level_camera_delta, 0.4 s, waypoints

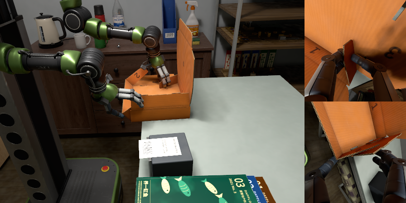R -100 460 732, 66 72 24, 75 -63 -18, 86, tips 0 -52 146, 12 51 146, -12 51 147. L 43 508 1029, 34 89 -29, -28 39 87, 0, tips 0 -2 139, 12 -14 149, -12 -12 148. Base. Camera 526, -2 51 86, 100 4 0

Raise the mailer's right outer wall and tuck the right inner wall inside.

R534496526500472519501t500501500i500499500m500500500 L497515499502501502500t500487494i500527487m500524488 B500500500
